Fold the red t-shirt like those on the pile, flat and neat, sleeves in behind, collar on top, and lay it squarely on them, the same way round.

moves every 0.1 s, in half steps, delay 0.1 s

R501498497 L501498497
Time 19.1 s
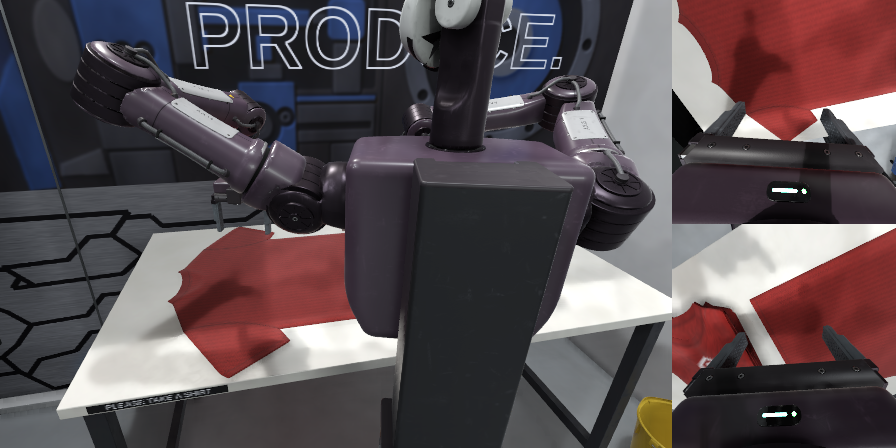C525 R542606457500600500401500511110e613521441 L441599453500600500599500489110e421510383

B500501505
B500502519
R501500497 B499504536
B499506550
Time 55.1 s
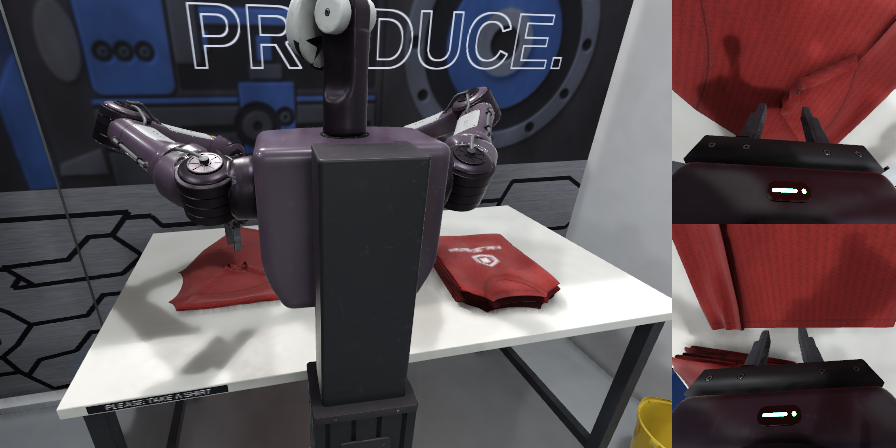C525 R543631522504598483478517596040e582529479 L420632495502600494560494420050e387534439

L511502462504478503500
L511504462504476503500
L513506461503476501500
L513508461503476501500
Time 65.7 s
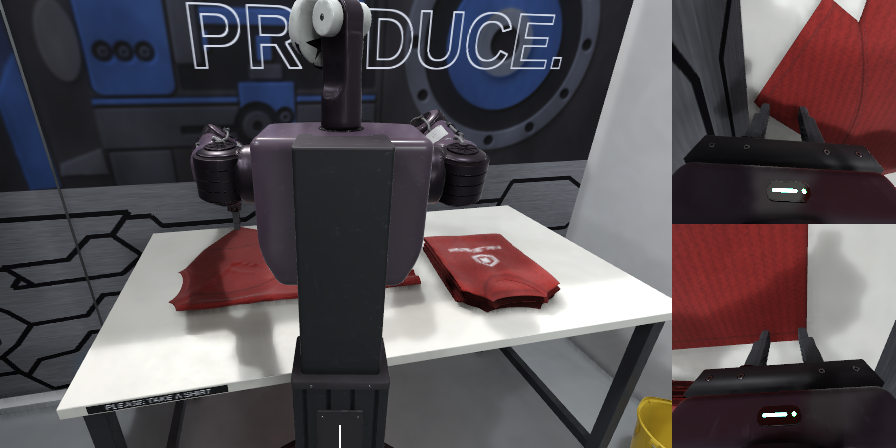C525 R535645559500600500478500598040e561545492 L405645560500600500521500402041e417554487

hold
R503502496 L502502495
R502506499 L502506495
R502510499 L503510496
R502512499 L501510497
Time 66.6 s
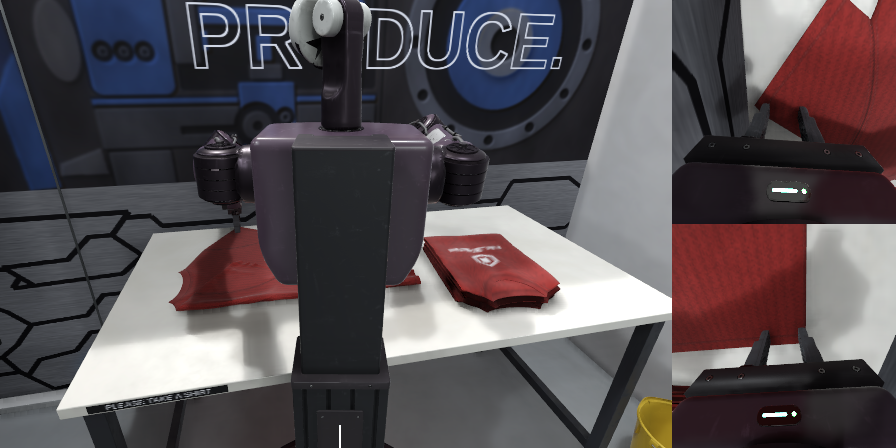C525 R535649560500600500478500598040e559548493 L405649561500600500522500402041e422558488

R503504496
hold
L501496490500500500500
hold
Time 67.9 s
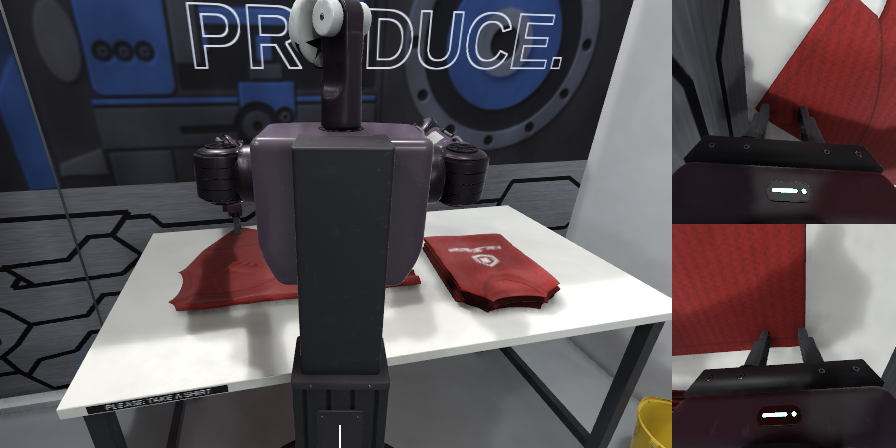C525 R535651560500600500478500598040e558550493 L404651562500600500522500402041e424561489

L503502494
L503502494500500500496
hold
L504502491500500500503
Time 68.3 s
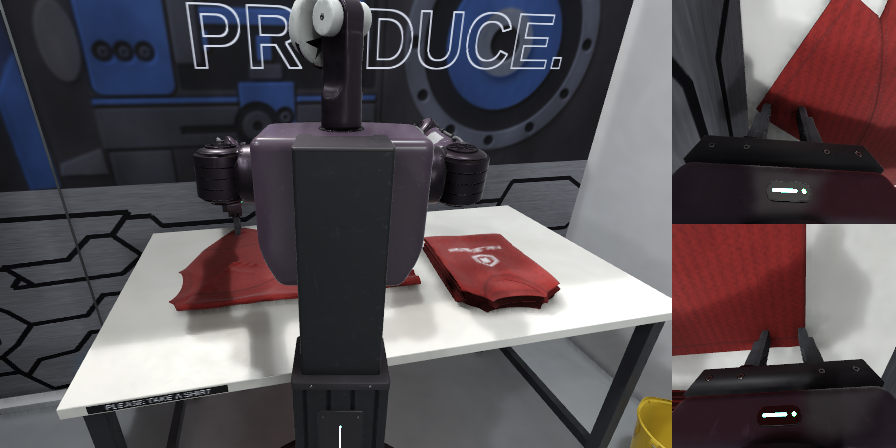C525 R535651560500600500478500598040e557550493 L404651562500600500522500403037e425562489

hold
hold
R502508495501500502496 L502502492500500500497
R502508492 L504502491501500502496
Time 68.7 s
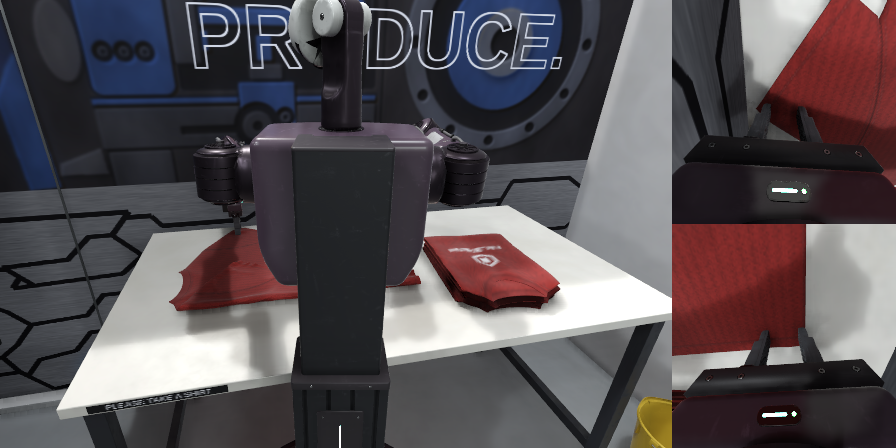C525 R535651560501600500478500598040e557550493 L404651562500600500522500403040e425561489

R502508492500500500492 L503502489501500502492
R501508490 L502502487
R503508489500500500490 L502502487500500500490
R503508489501500502496 L505502488
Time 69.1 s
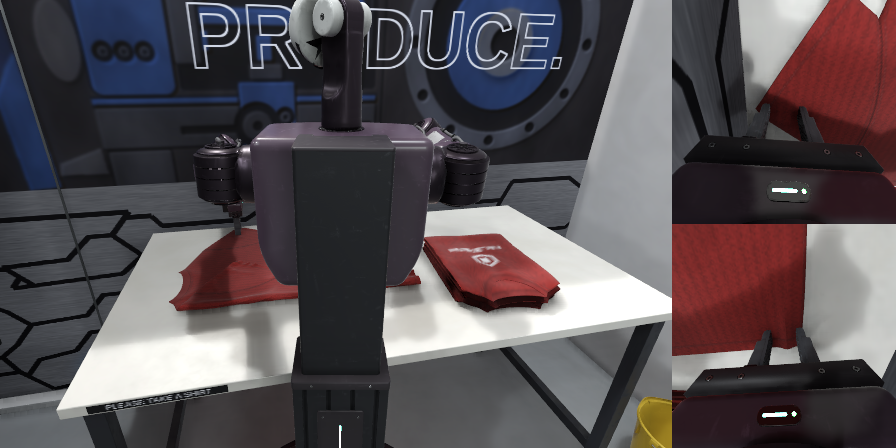C525 R535651560500600500478500598032e558549493 L405651561500600501522501403034e423560488

R503508489500500500494 L505502488498500501494
L504502486
R502506492500500500497 L503502489500500500496
R503506489 L502502487
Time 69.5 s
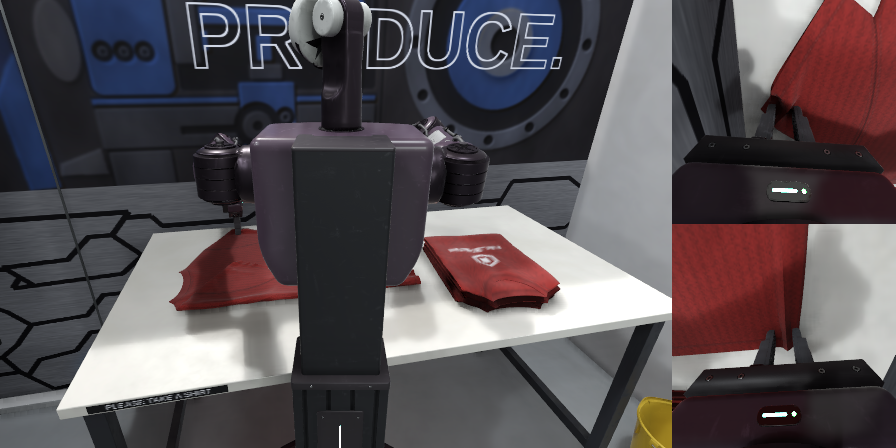C525 R536651559500600500478500598024e560549493 L405651560499600500522500403024e421559488

R503508489500500500496 L502502487500500500496
R503506489 L504502486
R503506489498500501496 L504502486500500500496
R503508489
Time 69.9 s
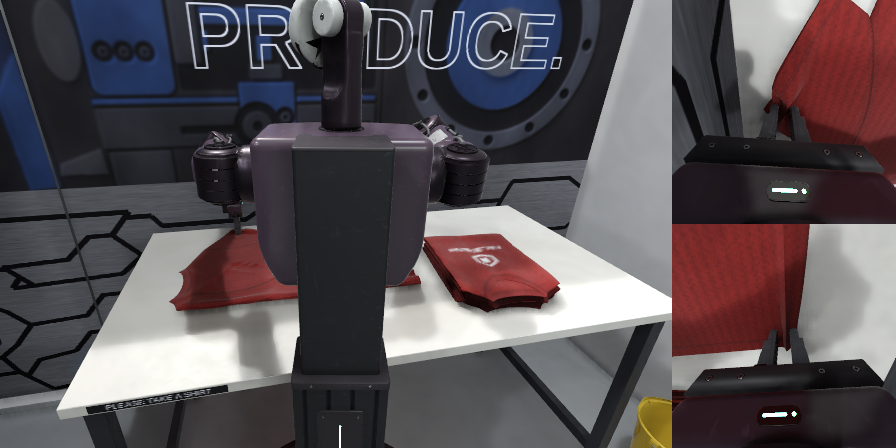C525 R536651558501600501478499598017e561548493 L405651559500600500522500403016e418558487

R503508489500500500494 L502502487500500500494
R502506487500500500494 L504504486498500501494
R503508489 L502504487
R504508491 L503502489
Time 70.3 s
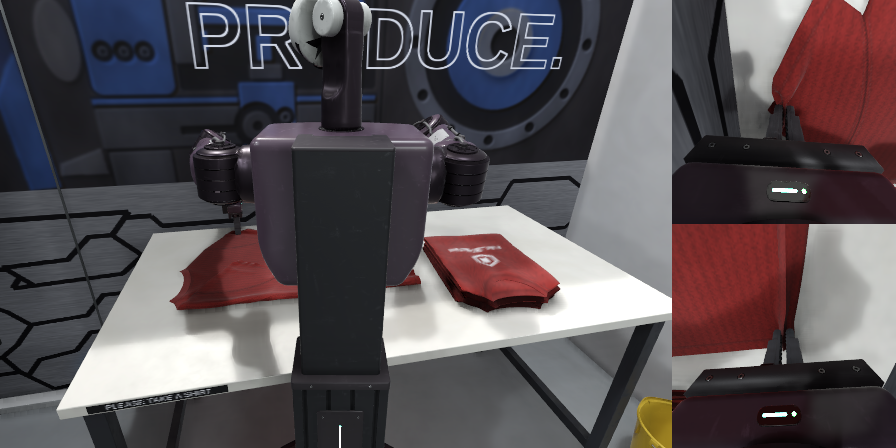C525 R536651557500600501478499598006e562547492 L405651558500600500522500403005e416557486

hold
R502506492 L502504492
hold
L502502492
R502508495
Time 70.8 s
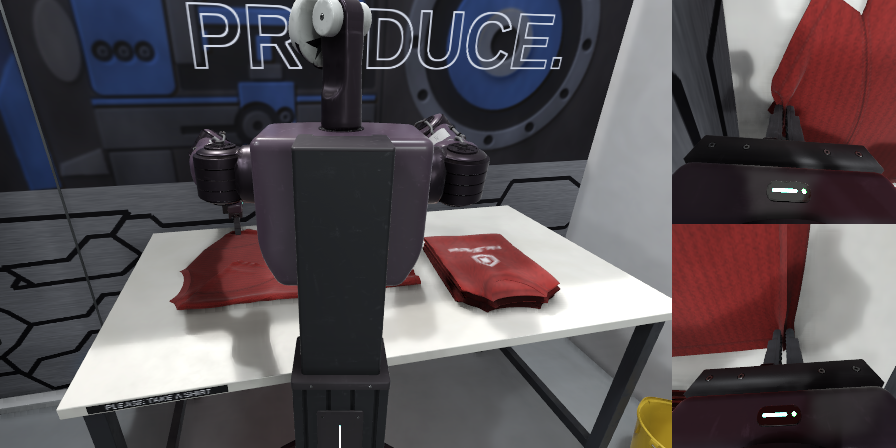C525 R536651556500600501478499598006e563547492 L405651558499600500522500403005e415556486

hold
R503508494498500501490
hold
hold
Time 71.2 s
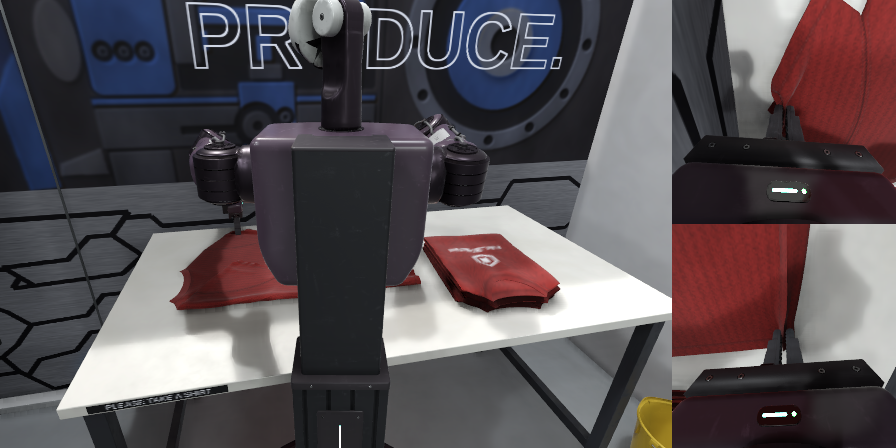C525 R536651556500600500479500598006e563547492 L406651558499600500522500403005e415556486

hold
hold
hold
hold
R502504495502498499500 L502492492502502499500
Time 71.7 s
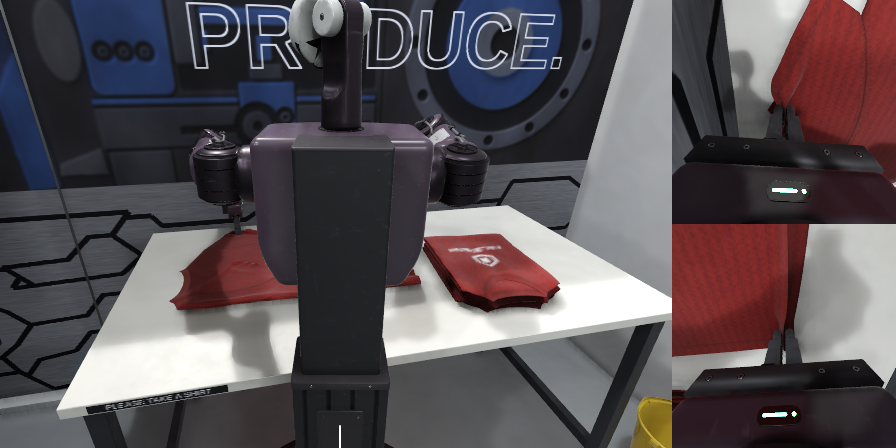C525 R536651556500600500479500598004e563547492 L406651558499600500522500403005e415556486

R502502495504498500500 L502482492
R502498492e514510501 L501474493503500501500
R503494494505500502500 L504470491504500500500
R503492494505500502500 L505468488504500500500
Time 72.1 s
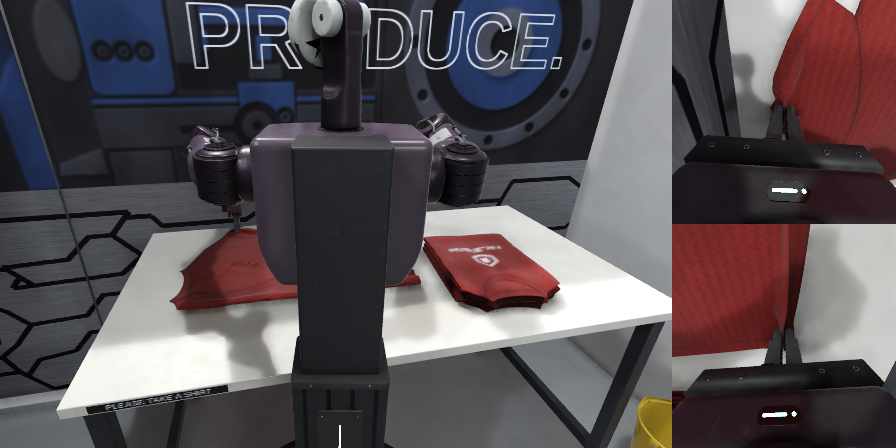C525 R536651556500600502478498597004e566547492 L405648557500600501522501402005e411553485

R503490494505500502500 L504464486504500500500
R502490495505500502500 L503464485504500503500
R503488494507500501500 L504464482504500503500
R502488492507500501500 L506464481504500500500
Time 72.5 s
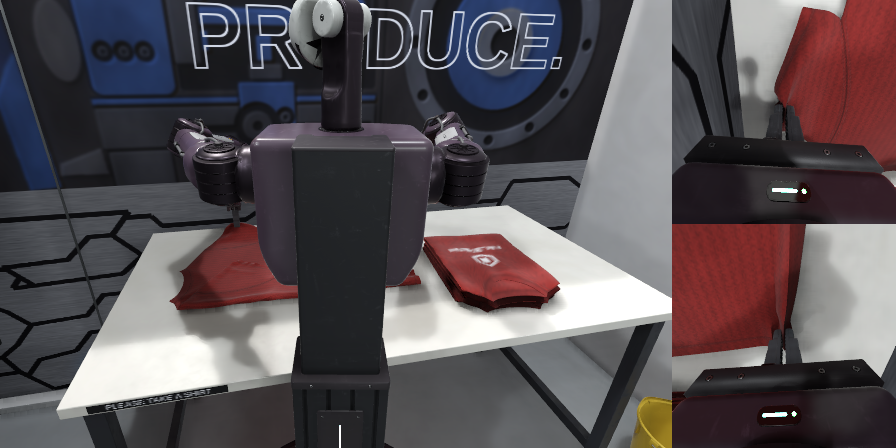C525 R536649555499600506478494597004e570545491 L406641555499600505522505402005e404548480

R504488491508500502500 L506462478504500500500
R503488489508500502500 L506462474505500502500
R503488489508500502500 L506462469505500502500
R503488489508500502500 L509462466505500502500
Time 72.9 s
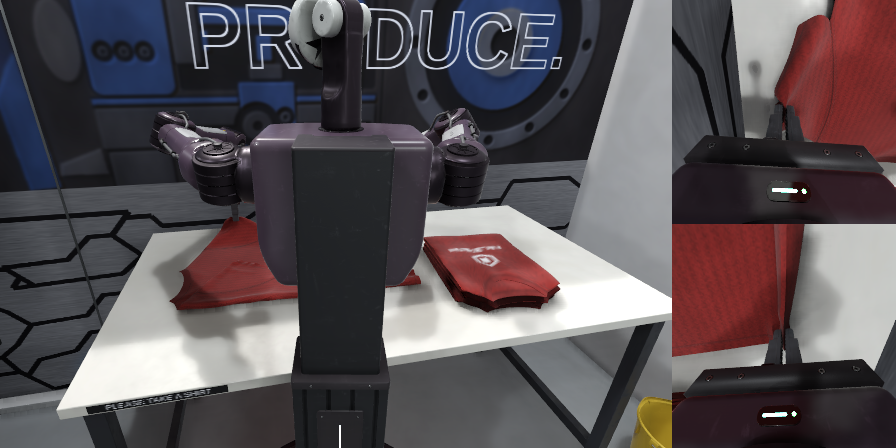C525 R537646554498599512478488597004e576542490 L407633551498600509522509403005e396543474

R504488486508500502500 L510464463505500502500
R506488485508500502500 L510468460505500502500
R506488485508500502500 L510468460505500502500
R504490486508500502500 L510470456505500502500
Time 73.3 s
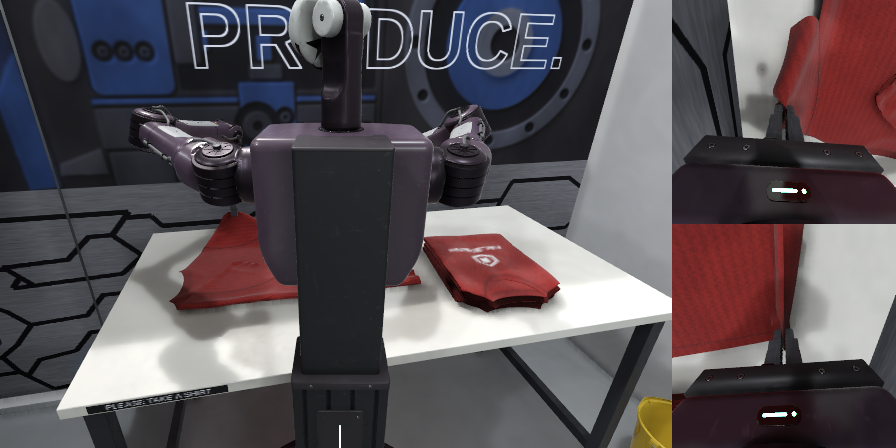C525 R537644551496598518478482596004e582540487 L408626543497599513521513403005e388540465

R505492484508500502500 L511472453507500501500e477488465
R504492482508500502500 L513474452e476494463
R505490484508500502500 L514478449504500500500e477502465
R505492484507500501500 L512482450505500502500e479502466
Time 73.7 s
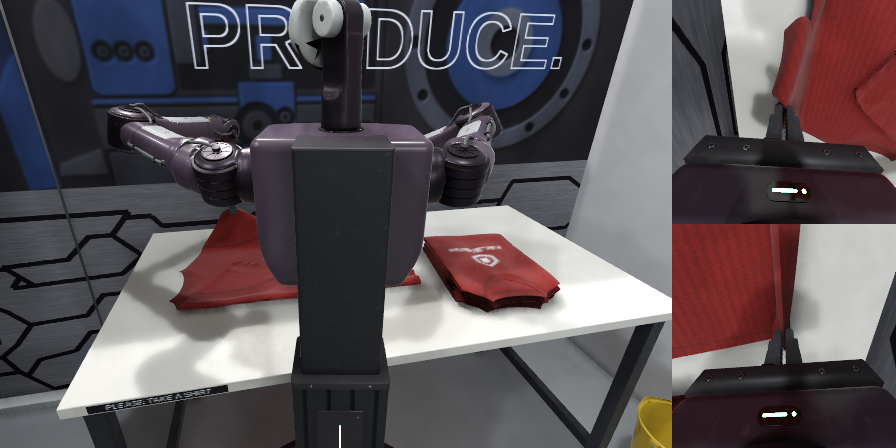C525 R538642548495597524478476595004e588539484 L411620534496598518521518404005e381538456

R507494483507500501500 L512484450505500502500
R507496483508500502500 L512486450505500502500
R505496484508500502500 L512488450505500502500
R505496484507500501500e519506490 L513490452
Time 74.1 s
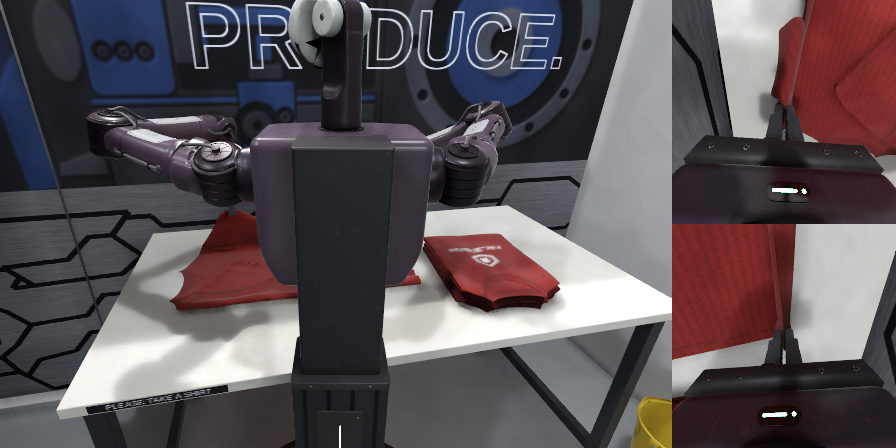C525 R539641545494595529479470593004e593538482 L413616523495597522521523405005e376540447

R505494484507500501500e523512488 L511494453503500501500
R503496485505500502500e523514488 L511496458505500502500
R504498486505500502500e519512490 L510498460505500502500
R504500486505500502500e514510492 L510498463
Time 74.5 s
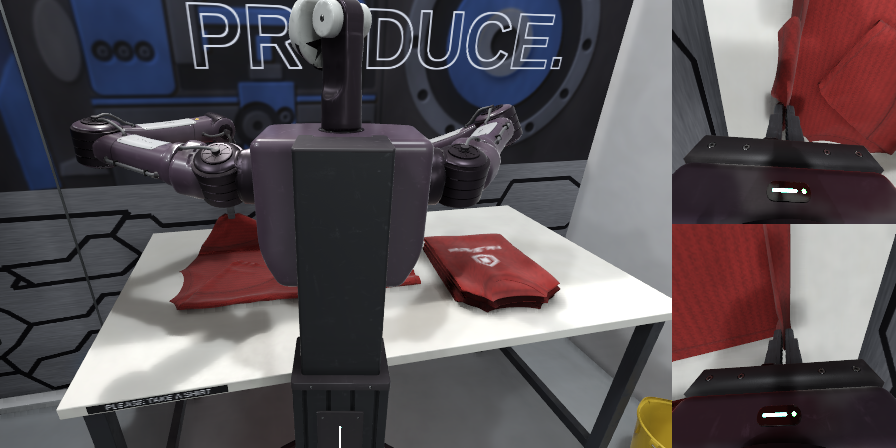C525 R539640542493594534479465591004e598539479 L415615513494596526521526406005e372543439

R503500489505500502500 L508500464503500501500
R503498489505500502500 L508502468
R504498491 L506502474503500501500
R503498494503500501500 L505500484
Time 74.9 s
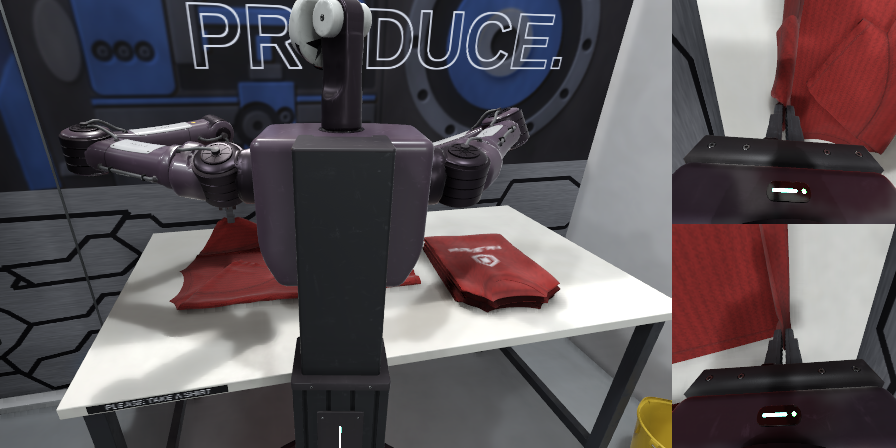C525 R540640540492592537479462590004e601540477 L417615506494596528521529407005e371545434

hold
hold
hold
hold
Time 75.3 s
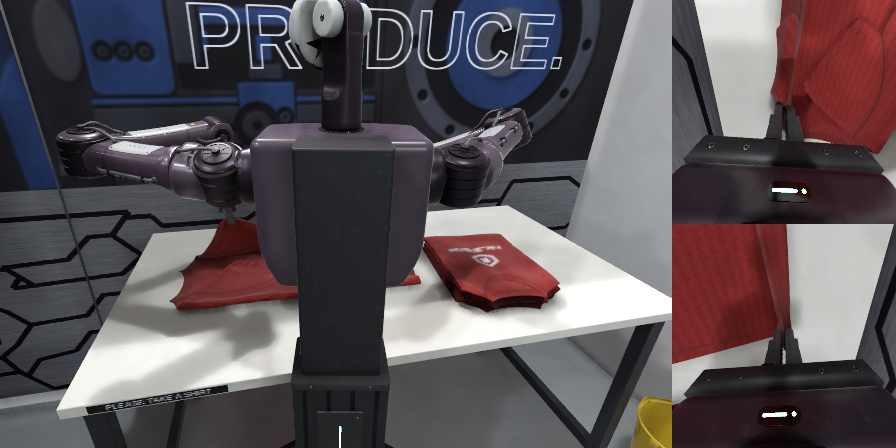C525 R540640539491592538479461590004e602541476 L417615504494595529521530407005e370545433

hold
R500498500 L498498501
L499498503
hold
hold
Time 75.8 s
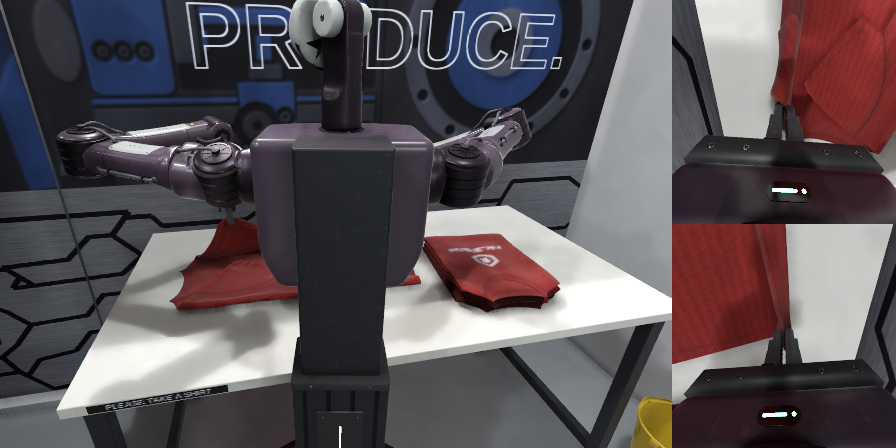C525 R540640539491592538479461590004e601541476 L417615505494596529521530407005e370545433

L501498497
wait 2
L503498501
R503500501 L502498504 B498500501
R505500504500502500500 L502498508500502500500 B497499503
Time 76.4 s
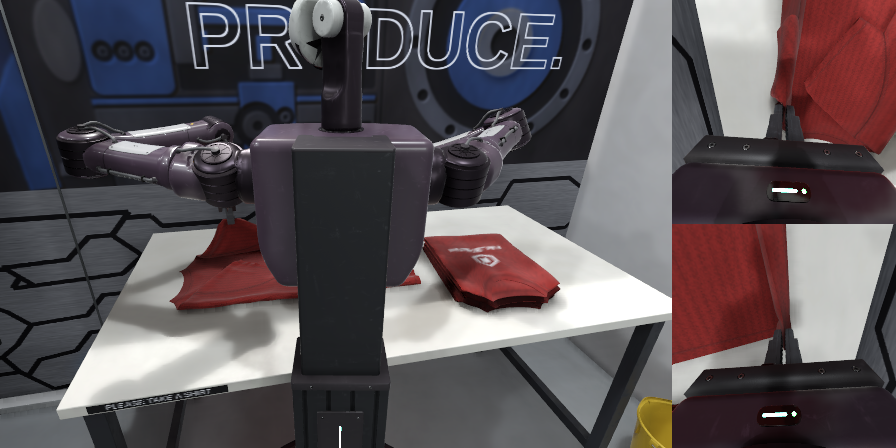C525 R540640539491592538479461590004e601541476 L417615505494596529521530407005e370545433

R506498503 L504498512 B495498504
R508496507502502499500 L506498515500502500500 B494498506
R512498509502504499500 L509498520502504499500 B492498507
R511498512 L509498525 B491497508
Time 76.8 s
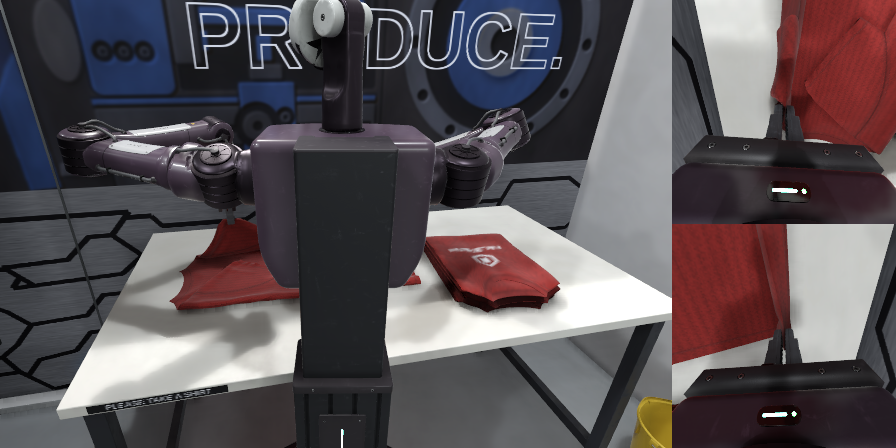C525 R540640539492592538479461590004e601541476 L417616505494596528521529407005e371544432

R511498512501504502500 L508498527501504502500 B490497508
R515498515501504502500 L510496531e513480536 B489497510
R516500516500504500500 L510498535500504500500 B487496511
R516500516500504500500 L511498537500504500500 B487496512
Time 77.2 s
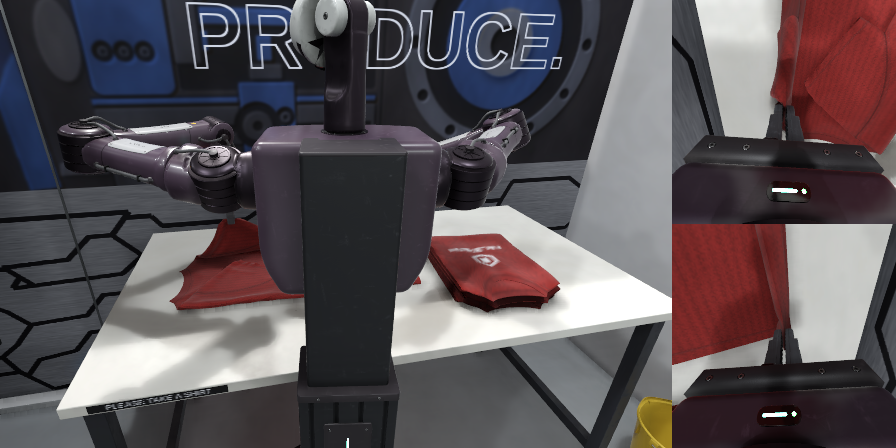C525 R540640539492592539480461590004e600541474 L417616505494595529520530407005e374542430

R518498516500506500500 L511498537500506500500 B486496512
R519498522500506500500 L511496542502506499500 B485496512
R518498520502504499500 L512498543502504499500 B485495513
R518498520503506501500 L514498543500504500500 B485495514
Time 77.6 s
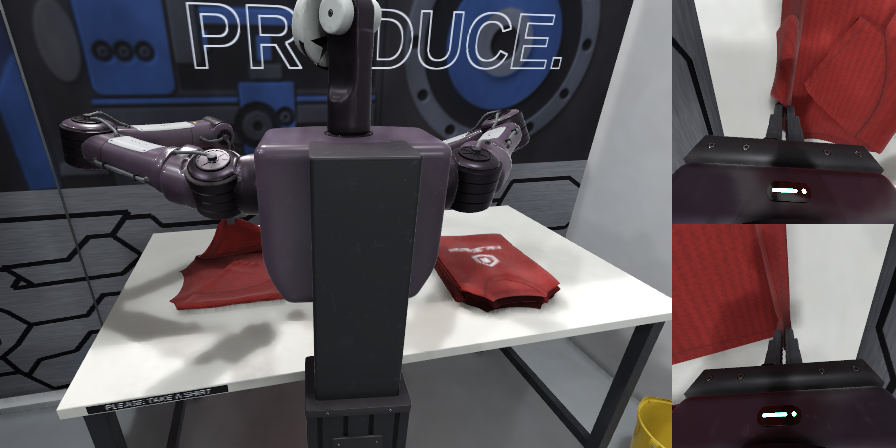C525 R540640539492592538480461590004e599541472 L417616505494596529520529407005e377539426

R520500521501506502500 L514498543501506502500 B484495514
R520500521500506500500 L513496545503506501500e521488539 B484496513
R518498520 L512498543502506499500e524486540 B485496513
R516498521500504500500 L511498542500506500500 B485495513
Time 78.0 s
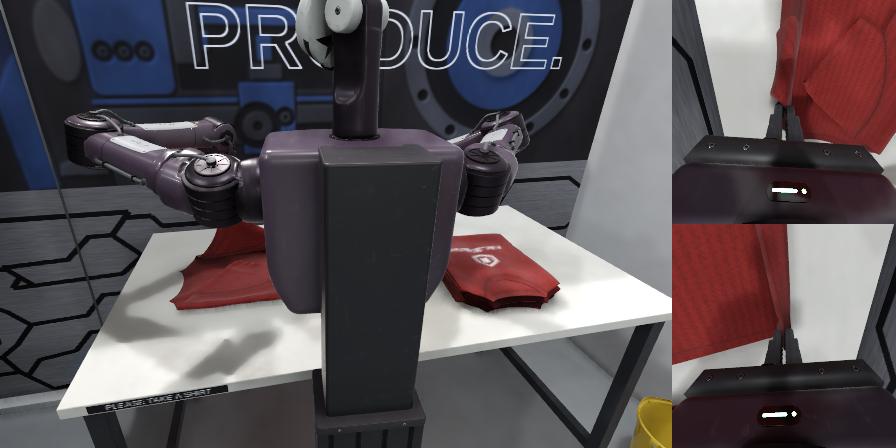C525 R540640539492592538480461590004e598542470 L417616505494595529520530407005e382537423

R516498521500506500500 L510498540500504500500 B485495513
R517498518500506500500 L512496539500504500500 B486496512
R516498516503504501500 L511498537501504502500 B487496511
R516498516503504501500 L509498534503504501500 B488496511
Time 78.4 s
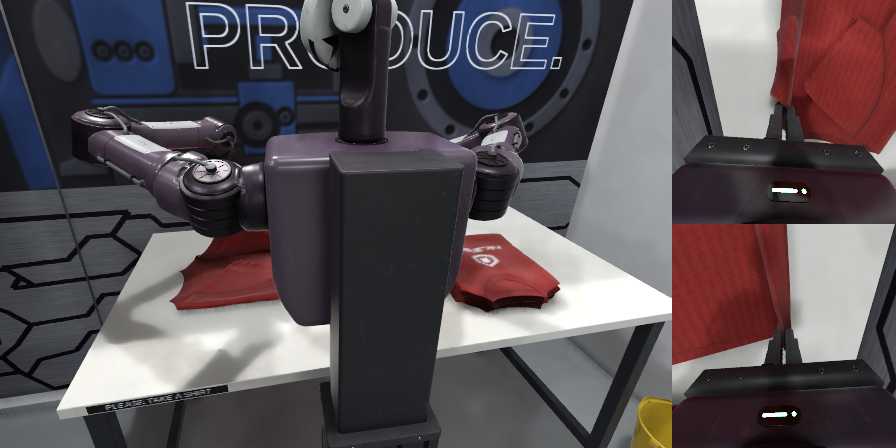C525 R540640539492592538480461590004e596542468 L417615505494596529521529407005e388536420

R515498515500504500500 L510498531502504499500 B489497510
R511498512500504500500 L508498527500504500500 B490497509
R510498510500504500500 L506498524500504500500 B491497508
R509498509 L506498519 B492498507
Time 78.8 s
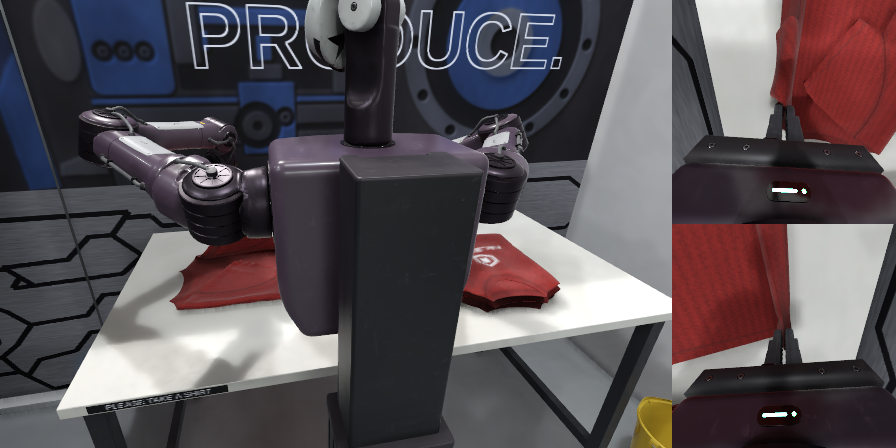C525 R540640539492592538480461590004e595543466 L417616505494595529520530407005e393535417

R508498507 L504498516500502500500 B494498505
R505498504502502499500 L504498512 B495498504
R504498503 L504498507 B497499503
R503500501 L502498504 B498500501
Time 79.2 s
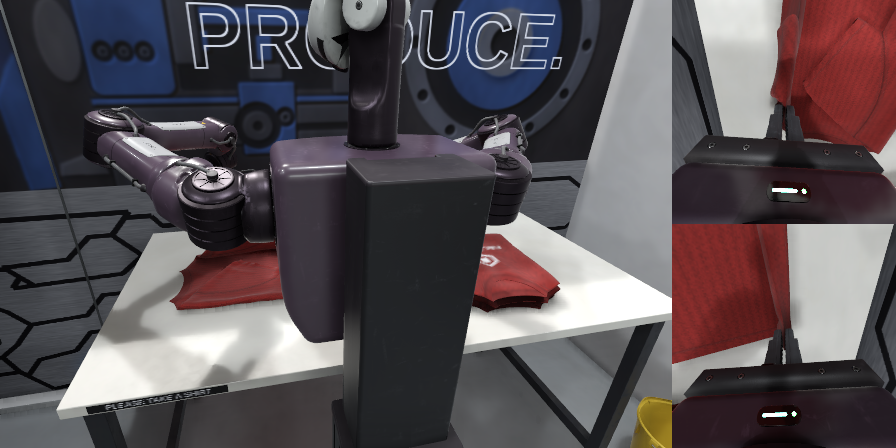C525 R540640539492592539479461590004e594543465 L417615504494596529521529407005e396535416

R502498499
hold
hold
hold
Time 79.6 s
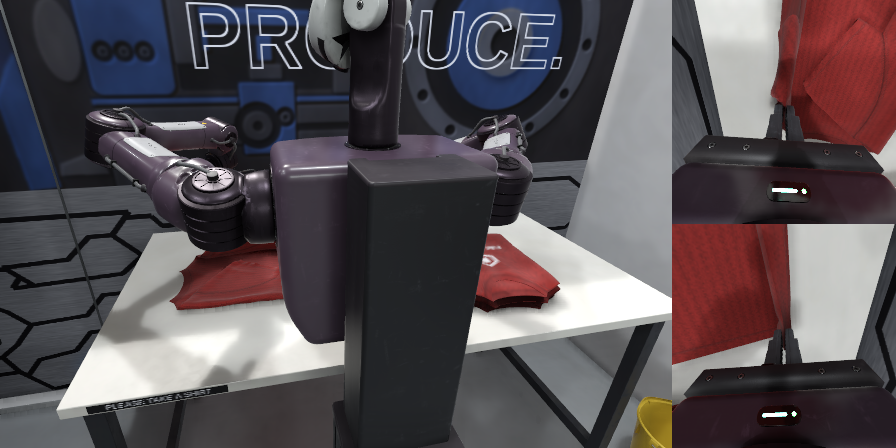C525 R540640539492592539479460590004e594543464 L417616504494596529521529407005e396535416

hold
R501494497501500502500 L504498491503500501500
R501490497504500503500 L507496483
R502492495 L507498476503500501500
R502496492504500500500 L507502471503500501500
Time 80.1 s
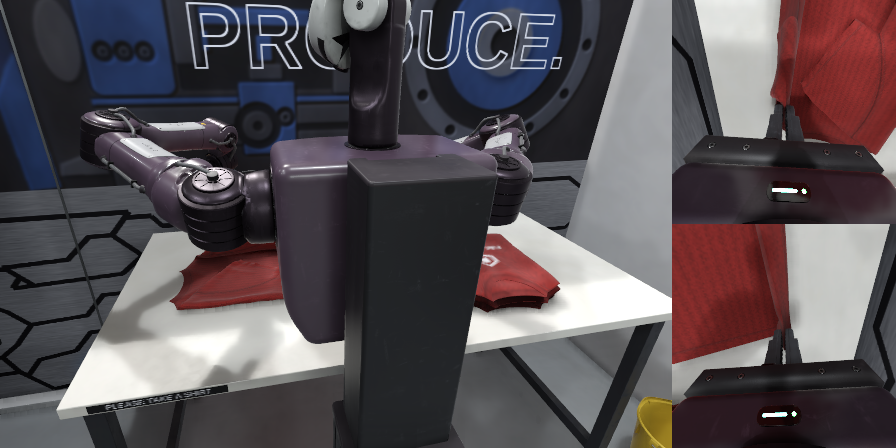C525 R540639539491591540480459589004e595543464 L418615502494595530521531407005e395535414

R501500490505500502500 L506506469503500501500
R502500487505502502500 L505508468504500500500
R504500486505500502500 L507510467505500502500
R502500487505500502500 L508510464
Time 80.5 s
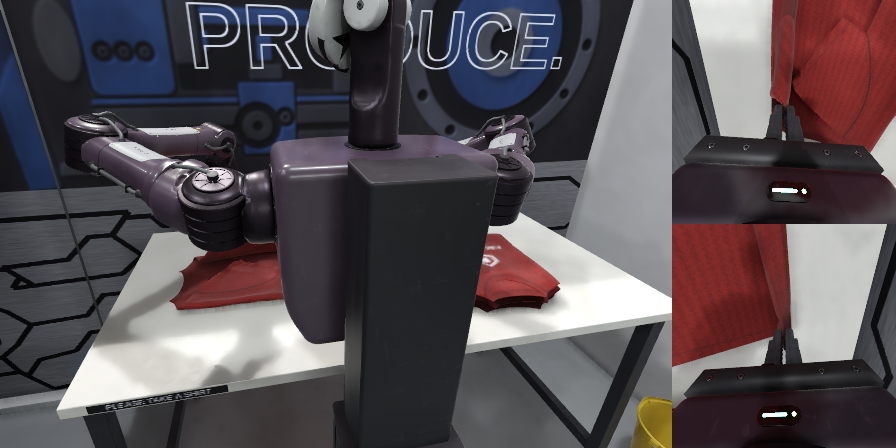C525 R540639537491590543481456588004e598543463 L419617496493594533521534408005e391537409

R502502487505500502500 L510514463503500501500
R502502487507500501500 L509516466504500500500
R503502489507500501500 L506518465505500502500
R503502489506500503500 L508518464505500502500
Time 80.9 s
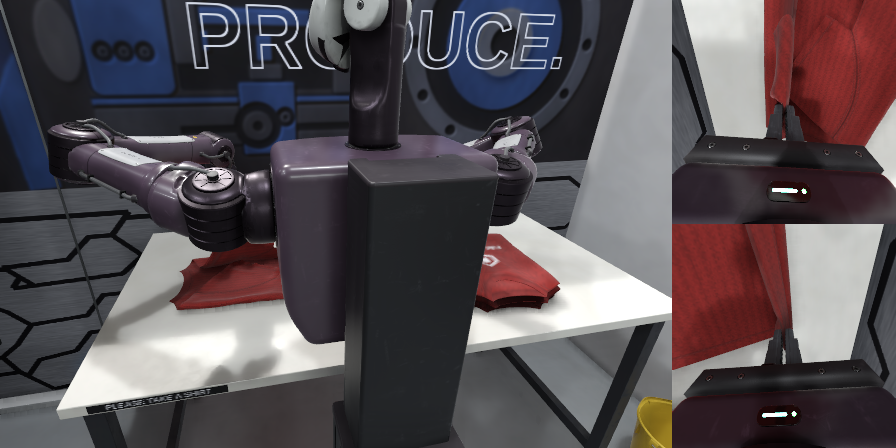C525 R541640534490588547481452586004e601543461 L421620489492593536520537409005e388539403

R502502487506500503500 L509520466505500502500
R502504487507500501500 L508520468505500502500
R503504489507500501500 L507522471504500500500e494504485
R504504491508500502500 L506524474504500500500e494504485
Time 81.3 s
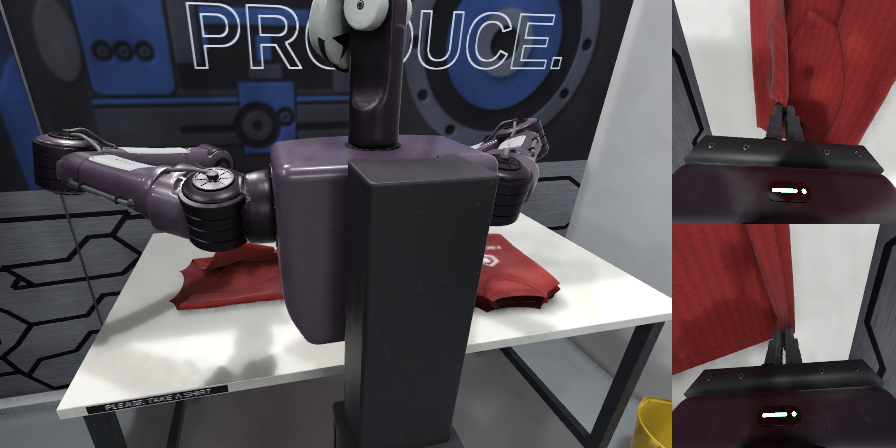C525 R541641532489585551482447583004e604544460 L423625482491591540520541411004e385542398

R504506491507500501500 L506524477505500502500
R502506492507500501500 L506526477505500502500
R501504493505500502500 L505526479
R501504493506500503500 L504526482504500500500
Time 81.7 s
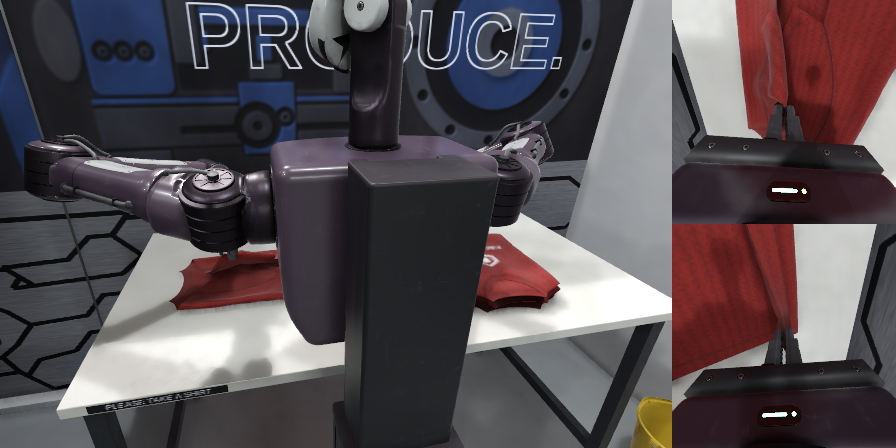C525 R542642530488582555482443580004e606545458 L424631477490590543520544412004e384544394

R502504495508500502500 L503526485505500502500
R502504495507500501500 L502524487505500502500
R503504496505500502500e506516499 L501522490
R503504496505500502500e509518495 L502522492503500501500
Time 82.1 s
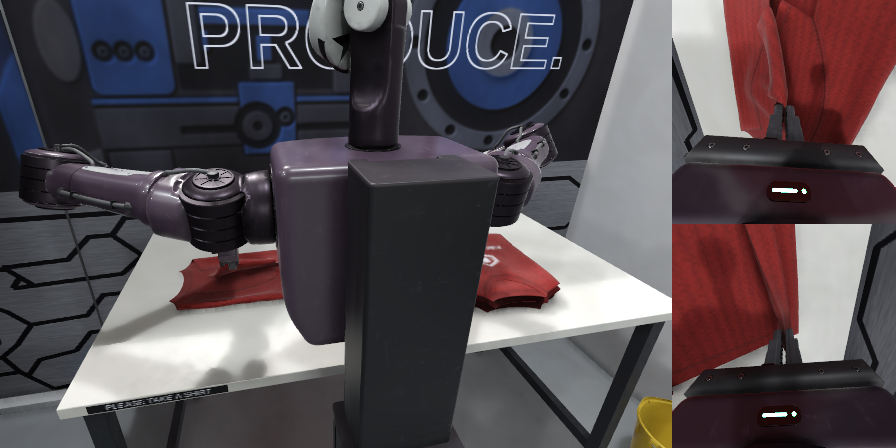C525 R542643530487579559483439578004e608547457 L424637474490588546520547414004e383547392

R503504496505500502500e507516496 L502520495505500502500
R501504497504500500500 L502520495
R499502498504500500500 L500516496503500501500
R499502498 L501514497503500501500
